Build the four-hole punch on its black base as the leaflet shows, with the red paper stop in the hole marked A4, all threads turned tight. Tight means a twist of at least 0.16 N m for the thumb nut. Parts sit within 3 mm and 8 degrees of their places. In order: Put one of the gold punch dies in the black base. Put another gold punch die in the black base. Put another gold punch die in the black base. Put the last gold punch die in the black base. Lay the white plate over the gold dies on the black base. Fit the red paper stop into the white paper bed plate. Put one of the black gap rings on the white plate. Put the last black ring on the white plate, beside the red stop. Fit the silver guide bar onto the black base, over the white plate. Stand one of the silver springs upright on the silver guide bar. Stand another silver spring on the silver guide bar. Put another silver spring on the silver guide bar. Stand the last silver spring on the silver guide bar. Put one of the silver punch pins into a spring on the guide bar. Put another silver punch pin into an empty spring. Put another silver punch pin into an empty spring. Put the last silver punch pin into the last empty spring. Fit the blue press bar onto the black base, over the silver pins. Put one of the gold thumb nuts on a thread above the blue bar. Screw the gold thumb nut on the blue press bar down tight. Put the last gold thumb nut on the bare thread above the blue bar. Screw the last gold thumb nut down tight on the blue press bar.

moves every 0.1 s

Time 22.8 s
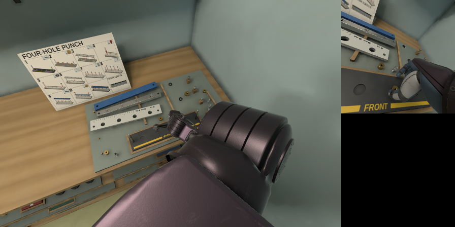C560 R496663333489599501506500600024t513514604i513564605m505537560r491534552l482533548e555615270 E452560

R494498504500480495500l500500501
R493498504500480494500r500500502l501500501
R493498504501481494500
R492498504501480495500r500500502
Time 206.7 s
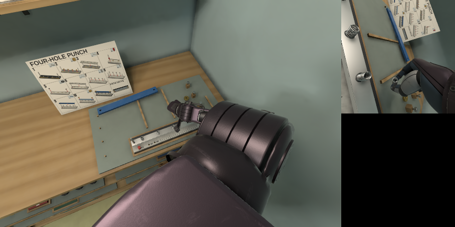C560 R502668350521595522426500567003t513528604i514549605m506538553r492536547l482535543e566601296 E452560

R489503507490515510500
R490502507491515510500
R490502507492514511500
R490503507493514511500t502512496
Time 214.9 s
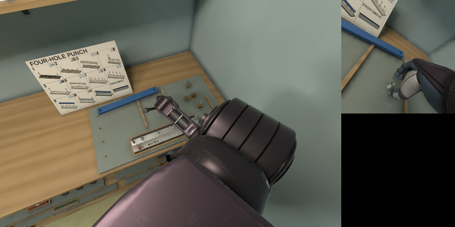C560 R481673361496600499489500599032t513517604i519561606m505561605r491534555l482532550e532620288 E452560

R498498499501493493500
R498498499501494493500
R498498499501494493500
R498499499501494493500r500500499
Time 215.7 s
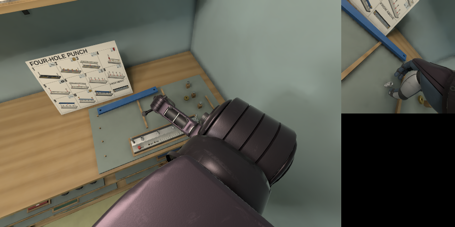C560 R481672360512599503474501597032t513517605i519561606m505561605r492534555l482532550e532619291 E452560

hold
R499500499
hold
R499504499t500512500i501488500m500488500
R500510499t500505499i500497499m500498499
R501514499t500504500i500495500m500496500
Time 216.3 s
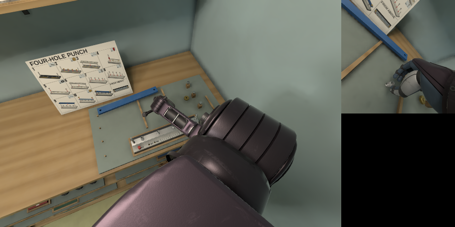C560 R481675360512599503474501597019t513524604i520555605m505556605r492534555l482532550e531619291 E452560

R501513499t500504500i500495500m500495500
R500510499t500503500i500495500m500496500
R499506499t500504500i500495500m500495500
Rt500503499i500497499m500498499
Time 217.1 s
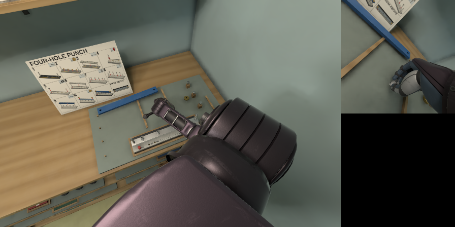C560 R481679360512599503474501597009t513528604i520549605m505550605r492534555l482533549e530620291 E452560

Rt501512496i499493498m500494498l501500498
Rl501501498
Rt501510497m499494498r500500498l501501498
Rt501509498i499496499r500500498
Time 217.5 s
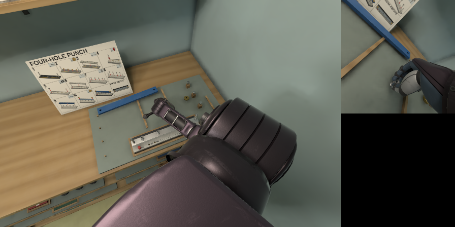C560 R481679360512599503474501597005t513530604i520546605m505550605r492534551l482534546e530620291 E452560

Rt500504499i499499500m499496498r500500498l500500498
R500498500t500503499m500497499r500500498l500500498
R500494499t499502499i500500499m500498499r500501499
R502486498l500501500
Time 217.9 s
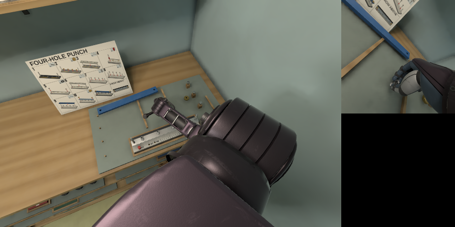C560 R482677360512599503474501597007t513529604i520547605m505550605r492534549l482534544e531620291 E452560

R506480495500498500500r500501501l500500501
R516478489500492500500i500499500
R527480483500486500500t500507498i499497499m500496498
R533484479500482500500t501510497i499495499m500495498r500501498l500500499e558481496
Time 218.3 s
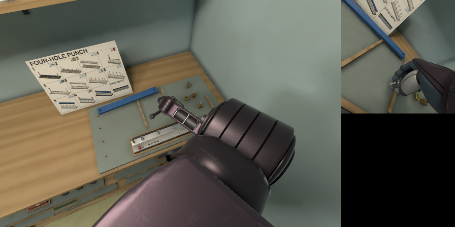C560 R489669356512599504463500593007t513529604i520547605m505550605r492535550l482534545e542618289 E452560

R535487478500481500500m500494498e559475497
R534489477500481500500l500501498e557470498
R534490477500482500500t500508498m500495498r499501498
R534490478500482501500t500506498i499497499m500497498
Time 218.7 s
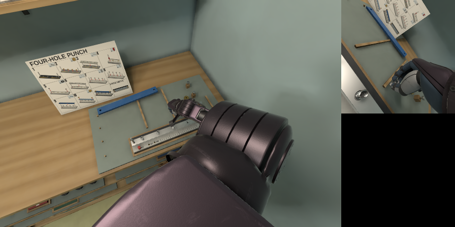C560 R502665347510599508441500580006t513530604i520547605m505549605r492536548l482535543e563607288 E452560

R534490478499481501500t499504499i499498500m500498499
R534491478499481500500t499502499i499499500r500499501l500500501
R531495480499483500500t499501500i500499500m500499500r500499502l501499502
R523501485500488500500t499501500r500499503
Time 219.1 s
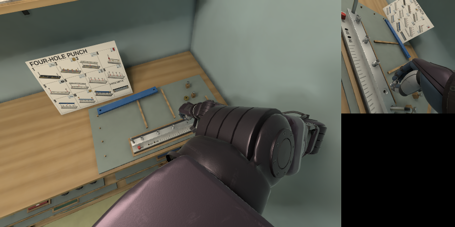C560 R515662340507599509423500564008t512528604i520547606m505550605r491535549l482534544e579590289 E452560

R514506491500493500500t500501500i500500499r500499503l501499502
R505508496t500501500i500501500r500499503l500499502
R501508498m501499500l500499502
Rt500500499r500500502l500500502
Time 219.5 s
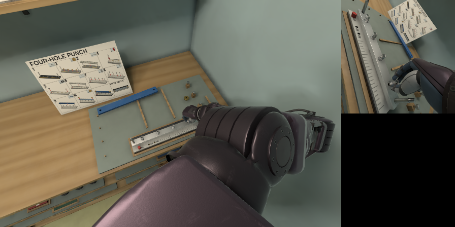C560 R518665338507599509421500561009t512528605i520549606m505550606r491534552l482533547e582587289 E452560

Rr500500502
Rm500499499
Rt501502500i499498499
Rt501505500i499497499m499498499r500500499
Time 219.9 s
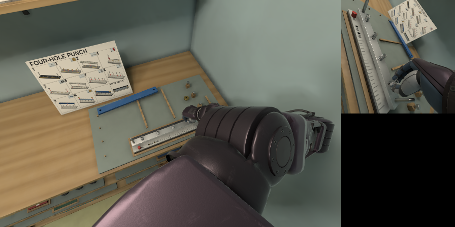C560 R518665338507599509421500561009t512527604i520548605m506550605r491534553l482533548e581587289 E452560

R498501500499500501500t501506499r500500498l500500499
R499501500496500504500m500497499l500500498
R499502501495500505500r500500498
R499501501496500504500i500497499r500501498
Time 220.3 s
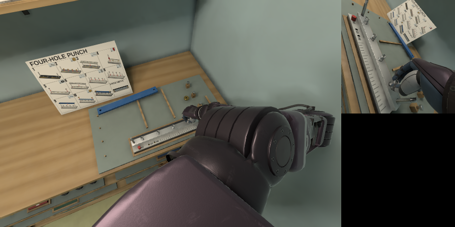C560 R518666338502600505421499561008t513529604i520548605m505550605r491534551l482533546e582585292 E452560

R499502501498500502500t500504499
R499502500
R499503499t500503499
Ri500499499m500498499r500499501
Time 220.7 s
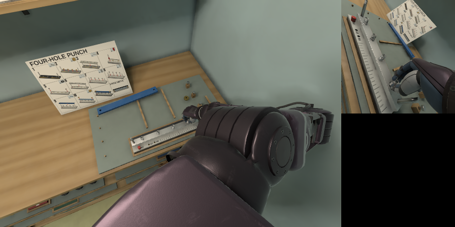C560 R517667338501600504421499561008t513528604i520547605m506550605r491535550l482533546e581585293 E452560

R499502499t500502500i500499500l501500501
Rr500499502
Rt500505499i499498500
Rt500504499
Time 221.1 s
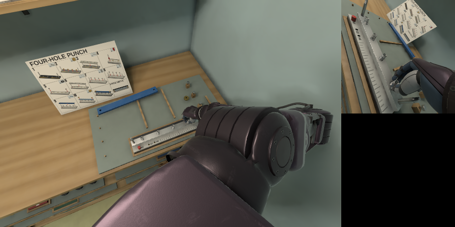C560 R518667338501600504421499561008t513528605i520547605m506550605r492534552l482533547e581585293 E452560

Rt500503499i499499500
Ri500499500m500499500
Rt500501500i500499500
Rt500499500i500501500m500501500
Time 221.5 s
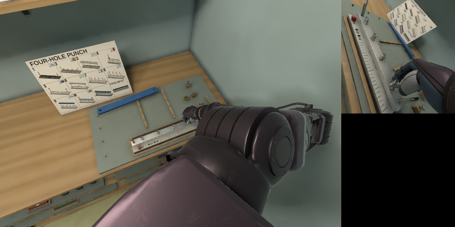C560 R518667338501600504421499561009t512527605i520548606m506550605r492534552l482533547e581585293 E452560

Rt500497500i500503500m500503500
Rt500495500i500506500m500505500
Rt500487500i500515500m500513500r500500501l500500501
Rt500490500m500511500r500500502
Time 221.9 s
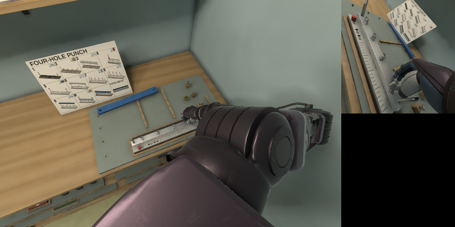C560 R518667338501600504421499561026t512519605i520558606m506559605r492534553l482533548e581585293 E452560

Rl500500501
Rr500500502l500500501
Rl500500501
Rl500500501
Rr500500501l500500501
hold
R499498500
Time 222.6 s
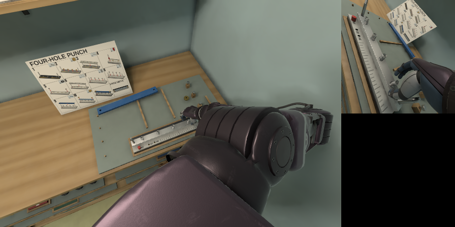C560 R518667338501600504421499561036t512515605i520564606m506564605r492534555l482533550e581585293 E452560

R499495500
R499487500500501500500
R499479500500504500500
R500470501499509500500
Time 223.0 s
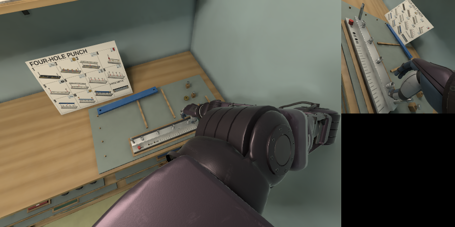C560 R518661338501600504423499563036t512515605i520564606m506564605r492534556l482533550e583583292 E452560

R505467502499514500500
R515474507499517500500
R525487511499518500500
R532501515499519501500
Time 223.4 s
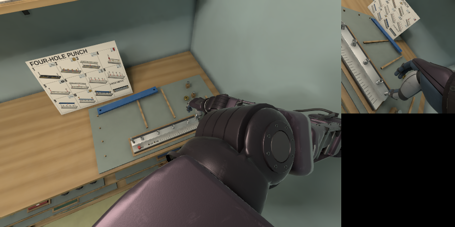C560 R525653341501600501439500579036t512515605i520564606m506564605r492534556l482533550e586581286 E452560

R533511515500519501500
R533517515500518500500
R531518514500518500500
R530519514499518500500
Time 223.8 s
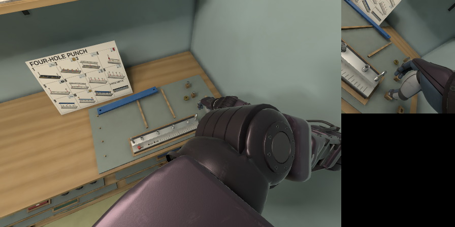C560 R538659347500600501460499592036t512515605i520564606m506564605r492534556l482533550e585585279 E452560

R527520513499517500500
R519518509500512500500
R510515505500506500500
R503509501
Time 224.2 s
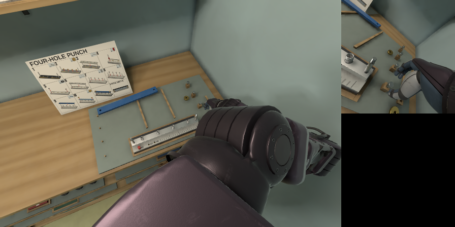C560 R544665350499600500473500596036t512515605i520564606m506564605r492534556l482533550e582590277 E452560

hold
hold
hold
R498506501t500507500i500492500m500494500
R498512501t500513500i500486500m500488500
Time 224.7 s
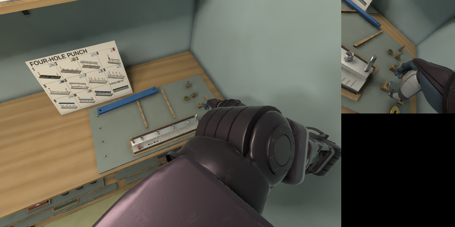C560 R545667351500600500473500596034t512516605i520562606m506563605r492534556l482533550e582591278 E452560

R499515500m500488500
R499512500t500505500i500492499m499494500
R499508499t500503500m499498500
R499504500t501505499i499496499m500498499r500500499
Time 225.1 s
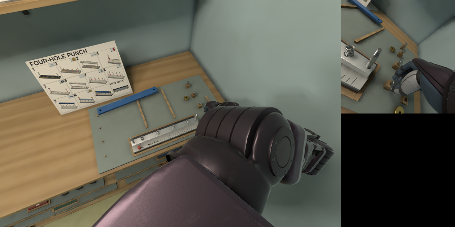C560 R545672351500600500473500596012t512526605i520550605m505552605r492534556l482533550e580594278 E452560

Rt501509497i499494498m500496498r500500497l501500498
Rt501506498i499495499
Rt500506498m500496499
Rr500500498l500500498
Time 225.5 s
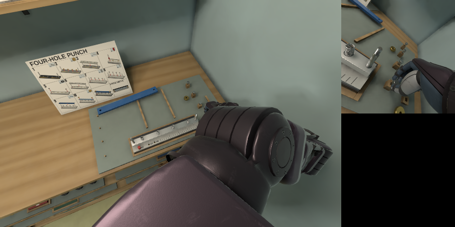C560 R545672351500600500473500596009t513528604i520548605m505551605r492534553l482533548e579594278 E452560

Rt501507498i499496499r500500498
Rr500500498l500500498
Rr500500498l500500498
Rr500500498
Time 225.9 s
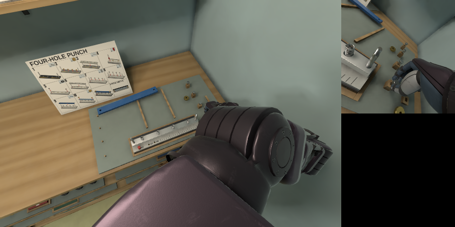C560 R545672351500600500473500596009t513528604i520548606m505551605r492534551l482533546e579594278 E452560

Rr500501498l500501498
R499498499
R499494499
R499486500
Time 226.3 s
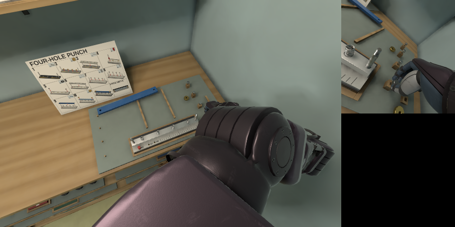C560 R545671350500600500473500596009t513528604i520548606m505551605r492535549l482534544e580593278 E452560

R498477500i499495498r500501499
R498464500
R497451500
R486450503t500508498e513478505
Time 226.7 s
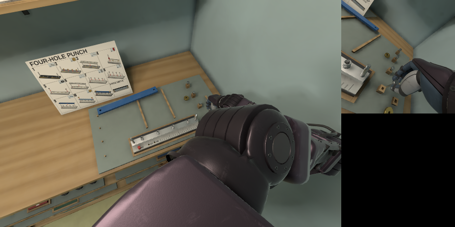C560 R544656351500600500473500596009t513528604i520548605m505551605r492536548l482534544e584587277 E452560

R468462506t501509497m500496498e501495513
R452477504500501500500r499501499l500501499e489513516
R445490495
R449498480
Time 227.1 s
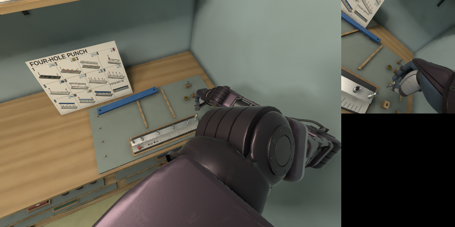C560 R530648351500600500474500597009t513528604i520548605m506551605r491536547l482535543e582589281 E452560

R459503466
R472506463
R484510474
R492512487500500500500
